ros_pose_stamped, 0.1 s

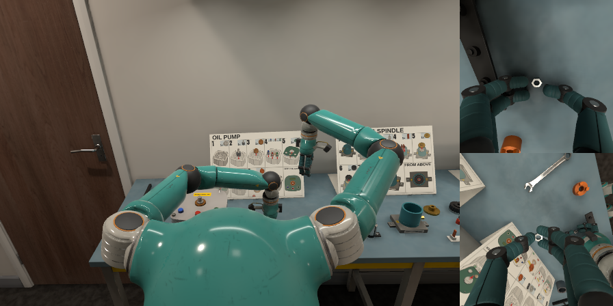R 552 -277 206, 1 0 -100, -88 47 -1, 2, tips 0 -10 146, 12 8 147, -12 9 147. L 447 -129 0, 0 -1 -100, 99 -12 0, 19, tips 0 18 129, 12 -19 131, -12 -17 131. Base. Camera -464 -48 828, 89 6 -46, 3 -100 -6
right_pose: {position: {x: 0.5522, y: -0.2766, z: 0.2056}, orientation: {x: -0.516, y: 0.856, z: -0.003, w: 0.001}}
right_gripper: {position: 0.0018}
right_thumb: {thumb_x: 0.0000, thumb_y: -0.0101, thumb_z: 0.1456}
right_index: {index_x: 0.0115, index_y: 0.0085, index_z: 0.1471}
right_middle: {middle_x: -0.0115, middle_y: 0.0092, middle_z: 0.1468}
left_pose: {position: {x: 0.4466, y: -0.1292, z: 0.0003}, orientation: {x: 0.749, y: 0.663, z: -0.002, w: 0.003}}
left_gripper: {position: 0.0191}
left_thumb: {thumb_x: 0.0000, thumb_y: 0.0181, thumb_z: 0.1291}
left_index: {index_x: 0.0115, index_y: -0.0194, index_z: 0.1310}
left_middle: {middle_x: -0.0115, middle_y: -0.0167, middle_z: 0.1305}
base: {forward: 0.0000, left: 0.0000, turn_left: 0.000}

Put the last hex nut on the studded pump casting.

right_gripper: {position: 0.0000}
right_thumb: {thumb_x: 0.0000, thumb_y: -0.0044, thumb_z: 0.1435}
right_index: {index_x: 0.0115, index_y: 0.0036, index_z: 0.1452}
right_middle: {middle_x: -0.0115, middle_y: 0.0054, middle_z: 0.1448}
left_pose: {position: {x: 0.4466, y: -0.1293, z: 0.0103}, orientation: {x: 0.749, y: 0.663, z: -0.002, w: 0.003}}
left_gripper: {position: 0.0189}
left_thumb: {thumb_x: 0.0000, thumb_y: 0.0180, thumb_z: 0.1291}
left_index: {index_x: 0.0115, index_y: -0.0184, index_z: 0.1300}
left_middle: {middle_x: -0.0115, middle_y: -0.0165, middle_z: 0.1304}
base: {forward: 0.0001, left: 0.0001, turn_left: 0.000}
